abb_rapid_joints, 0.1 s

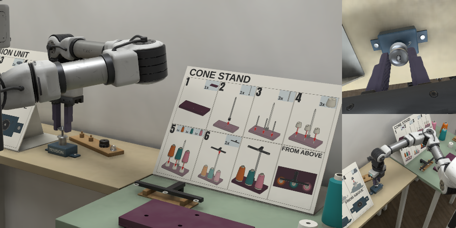R joints 39 98 -87 118 -82 88 -103, 642 151 77, 0 0 -100, 3 -100 0, 27. Torso joints 534. Camera -497 -917 479, 83 52 -23, 54 -84 4
MoveAbsJ [39.0,97.8,-87.5,118.0,-81.9,88.3,-102.9], vmax, fine, tool0;
g_MoveTo 27.4;
Set_torso [534.4];

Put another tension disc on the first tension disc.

MoveAbsJ [39.0,97.6,-87.8,118.1,-82.3,88.1,-102.8], vmax, fine, tool0;
g_MoveTo 17.4;
